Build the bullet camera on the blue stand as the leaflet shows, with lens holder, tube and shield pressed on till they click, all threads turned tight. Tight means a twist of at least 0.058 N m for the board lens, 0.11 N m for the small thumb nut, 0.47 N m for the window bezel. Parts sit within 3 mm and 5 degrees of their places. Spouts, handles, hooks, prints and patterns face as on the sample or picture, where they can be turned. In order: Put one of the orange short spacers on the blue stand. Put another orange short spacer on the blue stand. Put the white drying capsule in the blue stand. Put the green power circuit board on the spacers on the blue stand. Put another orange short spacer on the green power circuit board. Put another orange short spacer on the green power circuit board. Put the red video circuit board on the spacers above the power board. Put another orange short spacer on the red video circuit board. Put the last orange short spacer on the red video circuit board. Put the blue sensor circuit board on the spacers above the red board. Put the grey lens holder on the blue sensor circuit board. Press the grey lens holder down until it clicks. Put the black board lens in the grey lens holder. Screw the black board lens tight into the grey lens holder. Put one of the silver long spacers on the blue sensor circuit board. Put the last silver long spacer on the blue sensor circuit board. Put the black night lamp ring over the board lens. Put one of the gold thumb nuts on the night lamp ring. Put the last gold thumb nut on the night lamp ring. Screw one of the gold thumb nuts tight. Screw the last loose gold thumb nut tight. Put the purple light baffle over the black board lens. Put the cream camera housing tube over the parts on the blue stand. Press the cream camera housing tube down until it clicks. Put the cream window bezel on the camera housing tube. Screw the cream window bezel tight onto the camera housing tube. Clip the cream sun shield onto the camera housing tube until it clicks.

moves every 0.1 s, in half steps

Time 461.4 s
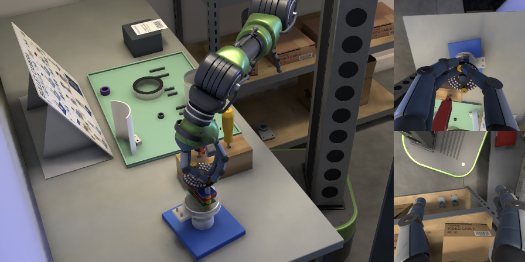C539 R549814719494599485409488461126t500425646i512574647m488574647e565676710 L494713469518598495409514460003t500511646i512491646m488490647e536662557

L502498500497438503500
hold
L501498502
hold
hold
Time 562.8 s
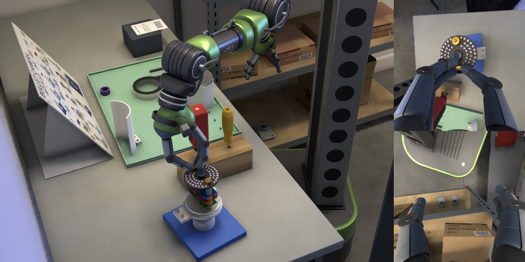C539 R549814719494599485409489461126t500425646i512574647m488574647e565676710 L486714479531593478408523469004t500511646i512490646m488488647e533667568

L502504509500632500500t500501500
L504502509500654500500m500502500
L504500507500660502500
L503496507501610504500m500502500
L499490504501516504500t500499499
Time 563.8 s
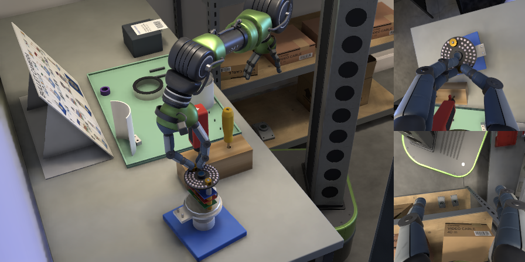C539 R549814719494599485409488461126t500425646i512574647m488574647e565676710 L487713480531592478407524471003t500511645i512490646m488491647e534668569

L500498500497414503500
hold
hold
Lt500500501
hold
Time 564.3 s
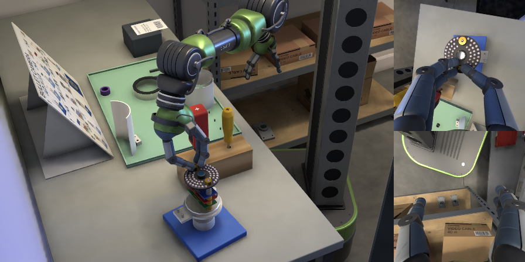C539 R549814719494599485409488461126t500425646i512574647m488574647e565676710 L486713480535593486418522447004t500511645i512490646m488490647e531666567

hold
L502504500500492500500
L500510500500494500500
L500512502500536500500
L499510506500590500500m500501500
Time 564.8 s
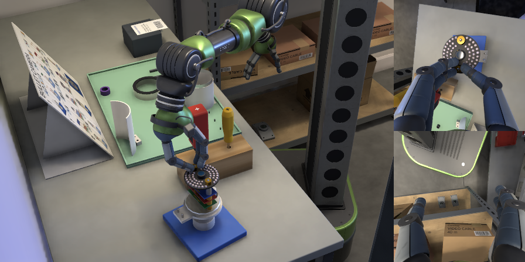C539 R549814719494599485409488461126t500425646i512574647m488574647e565676710 L486714480534593484415523453005t500511646i512490646m488488647e531666567

L502508509500632500500
L503504507500652500500t500500499
L503502507500658502500m500503499
L503500507500646502500m500503499
L501492504501564502500m500504499
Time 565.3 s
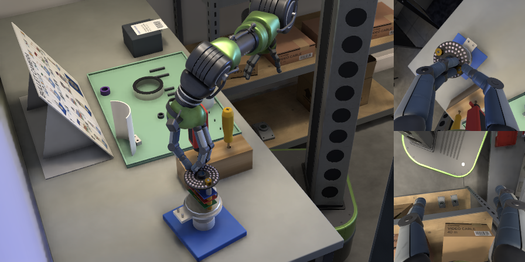C539 R549814719494599485409488461126t500425646i512574647m488574647e565676710 L486715480509592463411524538006t500512645i512490646m488488647e538669569

L500486500501468502500
L499486498500392502500
L499490498500356502500t500498500
L498500500498346501500m500501499
L500508500498358501500m500499500
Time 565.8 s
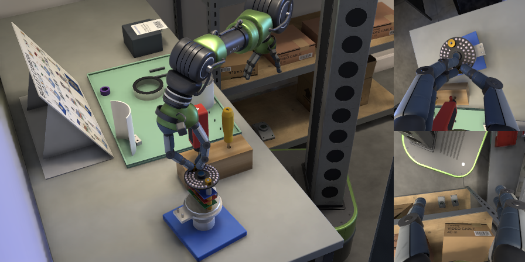C539 R549814719494599485409488461126t500425646i512574647m488574647e565676710 L486714480530593477406524475003t500511645i512490646m488492646e535668569

L498510501498440501500
L499510504500534502500t500501500
L500508508500610502500
L502506509500646502500m500502500
L504502509500658502500
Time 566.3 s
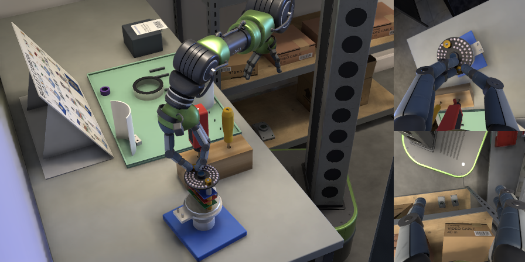C539 R549814719494599485409488461126t500425646i512574647m488574647e565676710 L486715480520592467403524508006t500512645i512490646m488488647e536668569

L503498507500646502500
L501492504501564504500t500499500m500503499
L500486502501468504500t500498500
L498486500501394502500
L498490500500358500500m500503499
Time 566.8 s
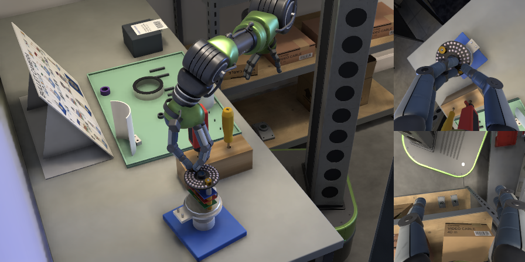C539 R549814719494599485409488461126t500425646i512574647m488574647e565676710 L486713479517593466404524516004t500511646i512490646m488491646e537669569

L500500500500346502500m500501500
L500508500497358503500m500499500
L498510501497440503500
L499510504498534501500
L500508508500610500500t500501500
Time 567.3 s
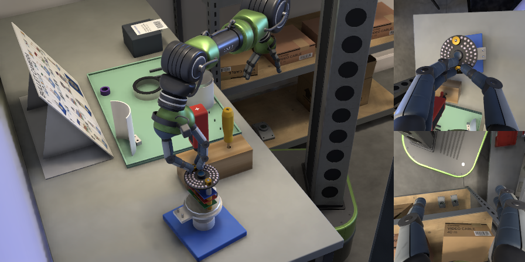C539 R549814719494599485409488461126t500425646i512574647m488574647e565676710 L486715479531592478408523469004t500511645i512490646m488488646e533667568

L502504509500644500500m500502500
L504502509500658502500m500502500
L503500507501646504500
L501492504501566504500t500499500m500502500
L500486502501470502500m500502500
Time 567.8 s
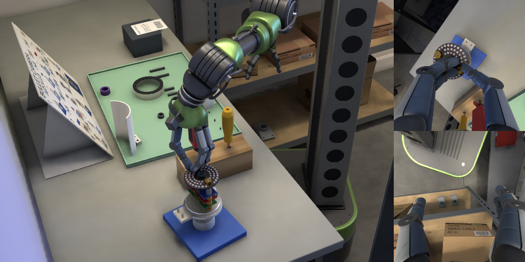C539 R549814719494599485409488461126t500425646i512574647m488574647e565676710 L486714480505593462414523546006t500512646i512490646m488489647e538668568

L498488500500394502500t500498500m500503500
L498490500500358502500
L500500500500346502500m500501500
L500508500497358503500m500499500
L500510502498440501500
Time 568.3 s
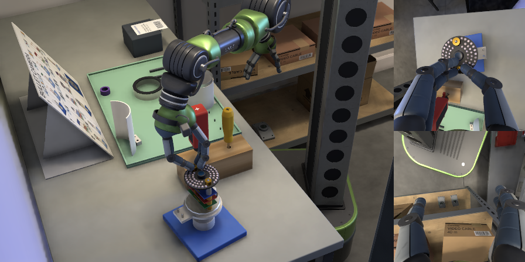C539 R549814719494599485409488461126t500425646i512574647m488574647e565676710 L486714479533593482412524459003t500511646i512490646m488490647e533667568

L499510504498534501500t500501500
L500508508500610500500
L502506509500644502500
L504504509501658502500
L503500507501646502500
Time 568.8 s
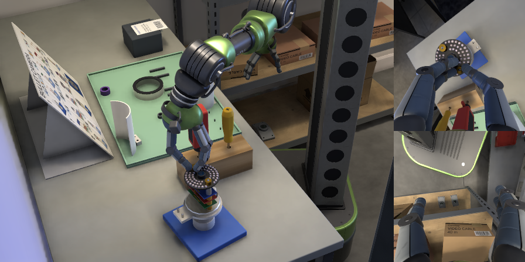C539 R549814719494599485409488461126t500425646i512574647m488574647e565676710 L486715480513592464407524529006t500513646i512490646m488488647e537669569

L501492504501564504500t500498499m500503499
L499486504501470502500
L498486501500394502500
L500488500500358502500m500503499
L500494500498346501500m500501500
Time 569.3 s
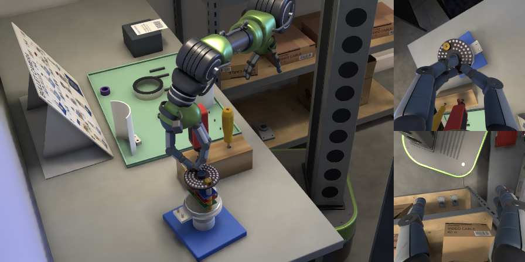C539 R549814719494599485409488461126t500425646i512574647m488574647e565676710 L486713480524593471403524496003t500511645i512490646m488491646e536668569

L502498500497350503500m500499500
L500498500497390503500
hold
L502498500498474501500
hold
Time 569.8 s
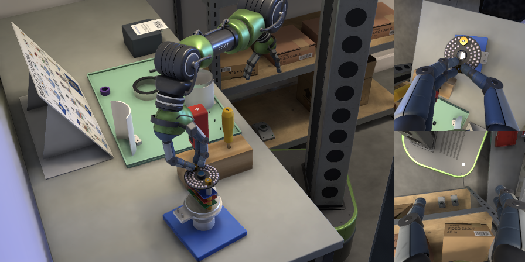C539 R549814719494599485409489461126t500425646i512574647m488574647e565676710 L486713479536593488422523442004t500511645i512490646m488490646e531666567

hold
L501498504500500500500
L501498502
L501500502
L501506502
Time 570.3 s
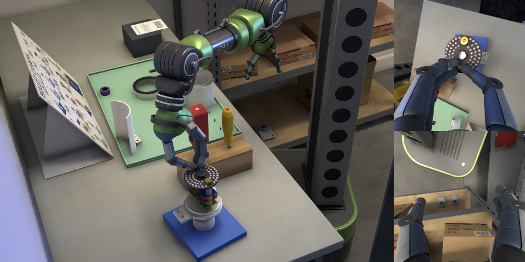C539 R549814719494599485409488461126t500425646i512574647m488574647e565676710 L486714480536593488422523441004t500511645i512490646m488490646e530666566

L501510502500528500500
L501510504500574500500
L501508506500618500500
L500506508500646500500t500500501
L502504509500658500500m500501501
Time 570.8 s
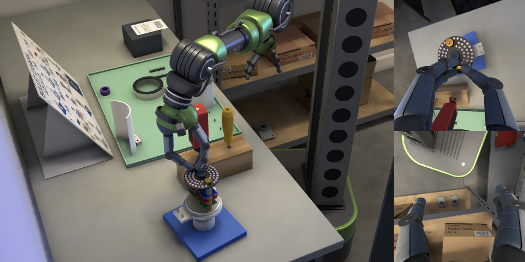C539 R549814719494599485409488461126t500425646i512574647m488574647e565676710 L486715480523592469403524498005t500511645i512490646m488489646e535668569

L503502507501662502500t500500501
L503498507501608502500
L501490504501514502500m500502500
L500486500501424502500m500503499
L499488498500370502500t500498499m500504499
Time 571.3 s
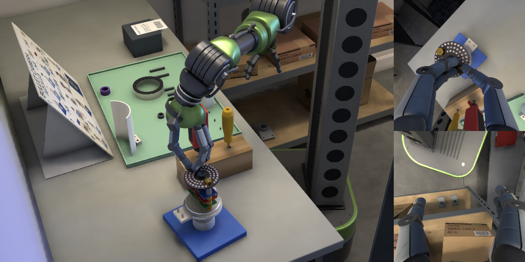C539 R549814719494599485409488461126t500425646i512574647m488574647e565676710 L486714480513593465406523526005t500512646i512490646m488490647e538669569

L499496498500350502500m500503499
L500506498498344501500m500500499
L500510500498394501500m500499500
L500510502498488501500
L501508506500578502500
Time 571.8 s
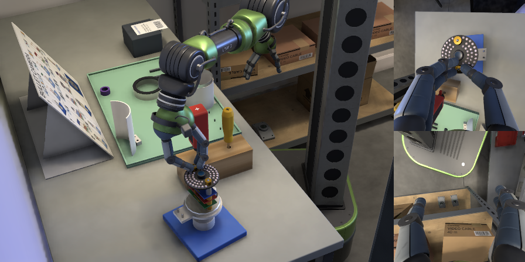C539 R549814719494599485409488461126t500425646i512574647m488574647e565676710 L486714479533592480410523462004t500511645i512490646m488488647e532666568

L502506509500632500500t500501500
L502504509500654502500
L502502509500660502500
L502496509501610504500m500503499
L499488506501516504500
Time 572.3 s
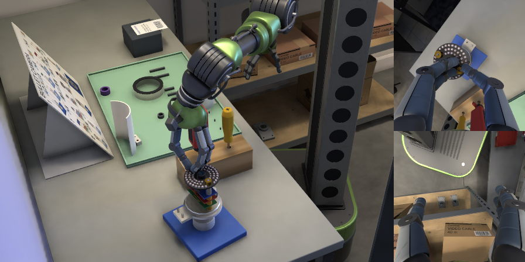C539 R549814719494599485409488461126t500425646i512574647m488574647e565676710 L485715480505592462415524547006t500513646i512490646m488488647e538668569

L499486504501426502500t500498500
L500488500500372500500m500504499
L500494500500350502500
L500504500498342501500m500501500
L498510500497394503500m500499500
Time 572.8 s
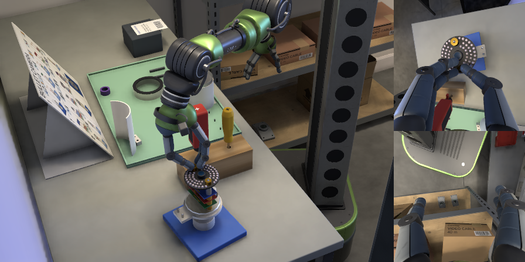C539 R549814719494599485409488461126t500425646i512574647m488574647e565676710 L486714480532592480409524465003t500511646i512490646m488492646e534667568

L498512501497488503500
L501510504500578502500t500501500m500499500
L504506509500632500500
L504504509500654500500
L505502505500660502500
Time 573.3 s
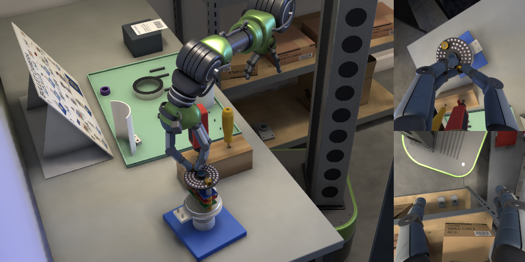C539 R549814719494599485409488461126t500425646i512574647m488574647e565676710 L486715480517592465405525519005t500512646i512490646m488490646e536668570

L501498504501610504500m500500501
L499490504501516504500
L500488502501426502500t500498499
L500488502501372502500
L500494502500350502500t500498499
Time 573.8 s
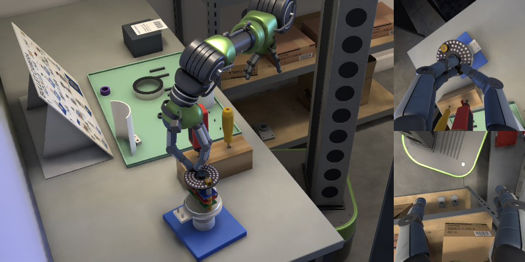C539 R549814719494599485409488461126t500425646i512574647m488574647e565676710 L486713479521593468403524506004t500511645i512490646m488490647e537668569

L500504500498342501500t500499500
L498510500497394503500
L498510501497488503500
L501508504500578502500t500501501
L504506507500632500500m500502499
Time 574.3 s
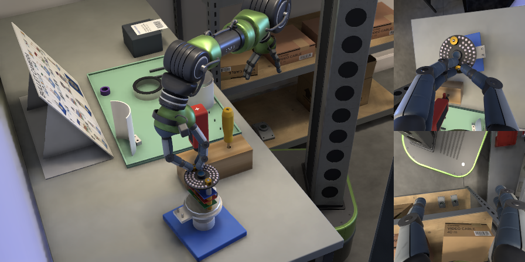C539 R549814719494599485409488461126t500425646i512574647m488574647e565676710 L486714480529592475405524478005t500511645i512490646m488488647e533667569

L504504507500654500500
L503502507500660502500m500502499
L501496506501610504500m500502499
L499490506501516504500m500503499
L499486504501426502500
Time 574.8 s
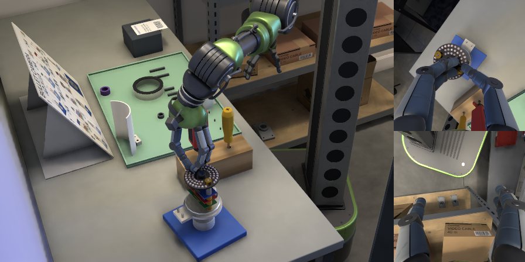C539 R549814719494599485409488461126t500425646i512574647m488574647e565676710 L486714480507593463412523541006t500512646i512490646m488489647e538668568

L500488502500372500500
L500490500500350502500t500498499
L502496500498342501500t500499499m500500501
L502498499497368503500
L500498500497414503500m500499500
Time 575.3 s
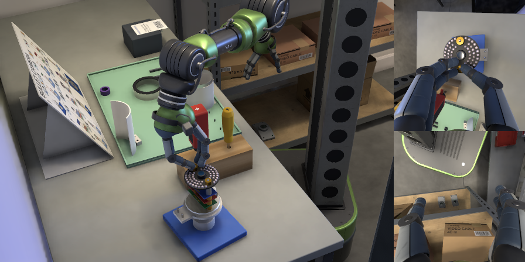C539 R549814719494599485409488461126t500425646i512574647m488574647e565676710 L487713480535592485416524451003t500511645i512490646m488491647e532666567

Lm500499500
L503498503
hold
hold
L501498504500510500500
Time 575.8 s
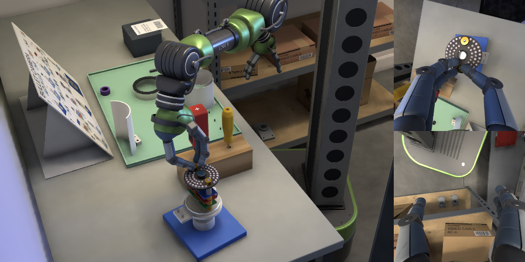C539 R549814719494599485409488461126t500425646i512574647m488574647e565676710 L487713480536593488422523442004t500511645i512490646m488490647e531666567

L501498502500518500500
L503498503500518500500
hold
L503498503
hold
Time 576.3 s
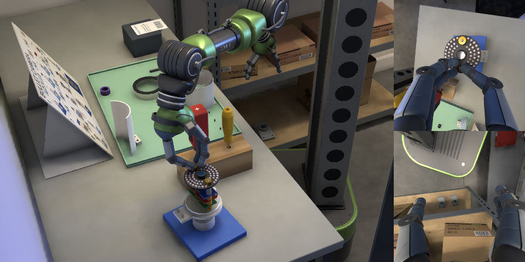C539 R549814719494599485409488461126t500425646i512574647m488574647e565676710 L487713480535593485417523449004t500511645i512490646m488490647e532666567

hold
L501506502
L501514502500508500500
L501516502500544500500
L501512504500584500500
L503510507500616500500t500501501
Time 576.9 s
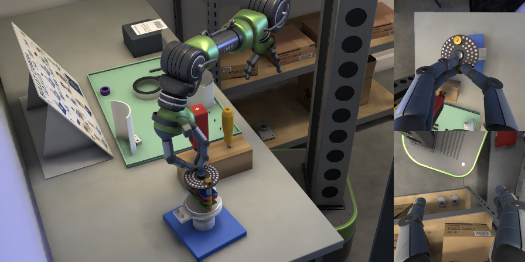C539 R549814719494599485409488461126t500425646i512574647m488574647e565676710 L486715480531593479409523465003t500510645i512490646m488489647e533667568

L503510507500630500500m500501500
L505508505500636500500t500501501m500501500
L503504503500626502500
L501494502501556502500m500502500
L501486502501472502500t500499500
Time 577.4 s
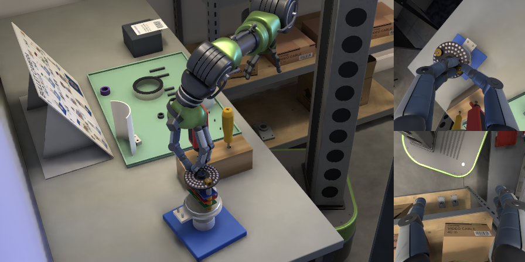C539 R549814719494599485409488461126t500425646i512574647m488574647e565676710 L486715480506592462412523542006t500512646i512490646m488488647e538669569

L500484500502406500500t500499500m500503499
L500486500500376500500m500503499
L500492500498368500500t500498499m500501499
L502496500498372501500
L500498498497406503500m500499500
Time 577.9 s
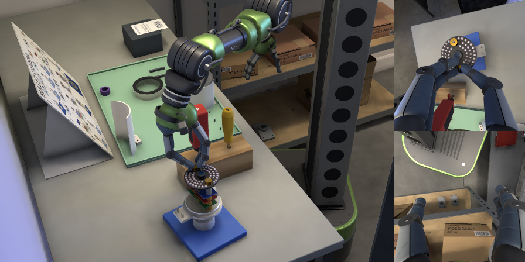C539 R549814719494599485409488461126t500425646i512574647m488574647e565676710 L486713480531592478408524470003t500511645i512490646m488491646e534667568

hold
hold
L503496503
L503496505500498500500
hold
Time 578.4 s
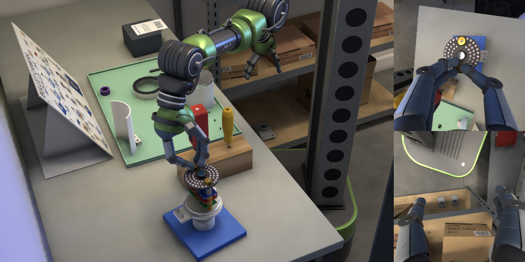C539 R549814719494599485409488461126t500425646i512574647m488574647e565676710 L486713480534593485417522449003t500511645i512490646m488490646e532666567

hold
hold
L502508500
L501516502500506500500
L501518502500542500500
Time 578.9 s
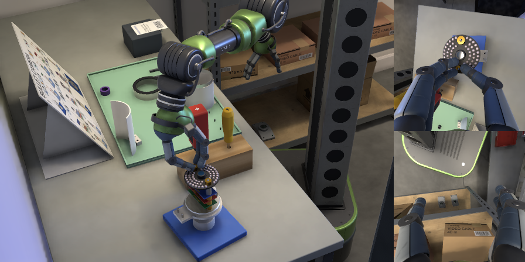C539 R549814719494599485409488461126t500425646i512574647m488574647e565676710 L486714480534593484416523451004t500510645i512490646m488489646e532666567

L501512506500584500500t500501500
L503510507500616500500
L503508507500632500500t500501501
L505506505500638500500
L503504505500626502500m500502501
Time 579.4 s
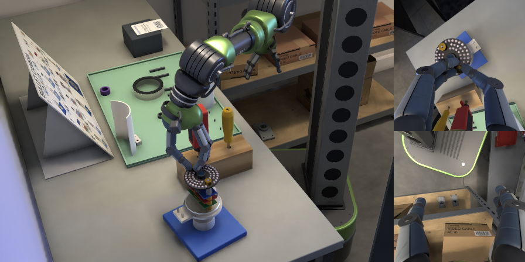C539 R549814719494599485409488461126t500425646i512574647m488574647e565676710 L486715480514592464406524526006t500512646i512490646m488488647e537669570

L501494502501554502500
L501486502501472502500t500499500
L500484500502408500500m500504499
L500486500500378500500
L500492500498366500500m500502499
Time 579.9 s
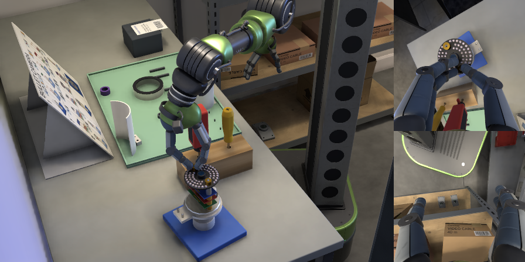C539 R549814719494599485409488461126t500425646i512574647m488574647e565676710 L486713480524593471403524497004t500511646i512490646m488491647e536668569

L502498500498370501500m500499500
L500498500497406503500
L502498500497446503500
hold
hold
